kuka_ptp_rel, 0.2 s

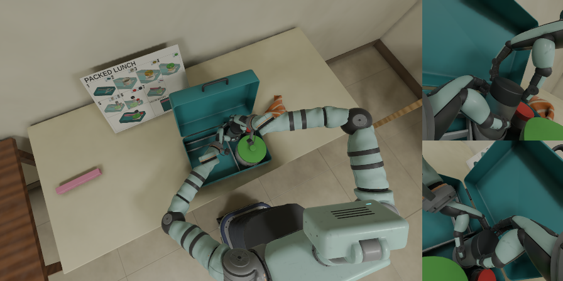R joints 114 39 -101 92 85 -52 77, 588 18 893, 0 0 -100, 89 46 -1, 52, tips 13 8 105, 19 72 106, 3 73 105. L joints 51 45 -50 96 40 -15 97, 593 25 846, 7 -92 -38, -99 -3 -10, 53, tips 13 -4 105, 18 -70 105, 4 -69 105. Torso joints 171. Base. Camera 286 297 1823, 29 -15 -95, -33 -94 5

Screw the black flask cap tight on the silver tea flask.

R: PTP_REL {A1 3.50, A2 -4.67, A3 -2.98, A4 -1.06, A5 2.16, A6 -11.71, A7 24.10}
R: GRIP(37.4)
L: GRIP(38.2)
